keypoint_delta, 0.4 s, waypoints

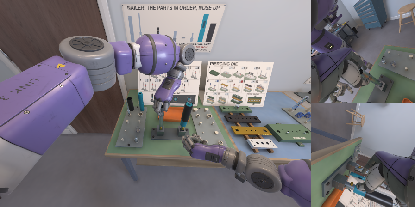R 146 410 236, -21 34 92, -97 0 -23, 18, tips 15 24 124, 15 70 126, 6 44 74, -10 40 66. L 27 316 316, 0 100 0, 55 0 83, 24, tips 15 -27 125, 23 -66 126, 6 -66 125, -10 -40 66. Base. Head 10 42. Camera 1295, 0 67 74, 100 0 0

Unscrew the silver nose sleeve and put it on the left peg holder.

R500500500496500499505500501t500500500i500500500m500500500r500500500 L500500500493500488508500511t500492500i500509500m500507500r500500500 B500500500
